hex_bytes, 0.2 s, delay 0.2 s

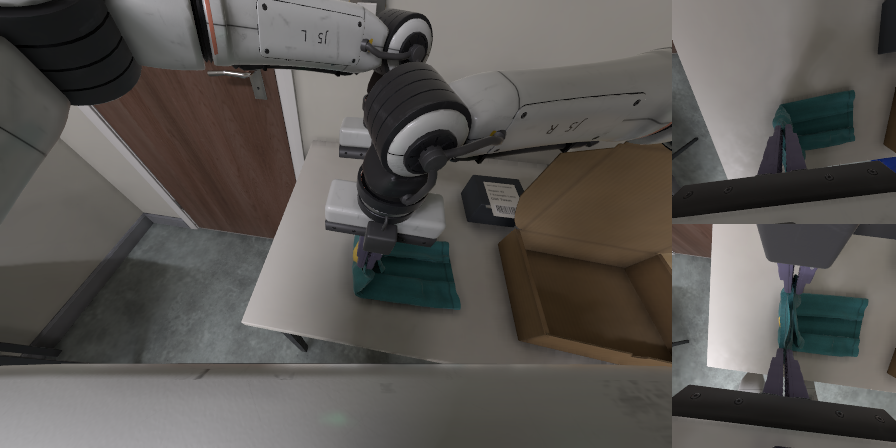R 52 350 175, -2 100 7, 98 3 -18, 4. L 73 349 295, 0 99 -11, 98 -2 -17, 6. Base. Head 0 54. Camera 491, 0 81 58, 100 0 0

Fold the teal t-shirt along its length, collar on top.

7FE80A8007FE807804FFF7FC803801800800800F50800800800800800
